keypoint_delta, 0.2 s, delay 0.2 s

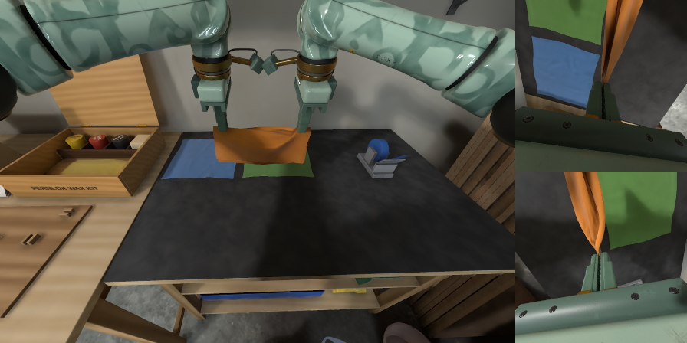R 107 214 402, 1 99 17, 0 -17 99, 2. L -85 212 405, -2 99 17, 0 17 -99, 2. Base. Head 0 42. Camera 438, 0 67 74, 100 0 0

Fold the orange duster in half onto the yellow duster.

R500500500500499504500501496 L500500501500499504500500495 B500533500
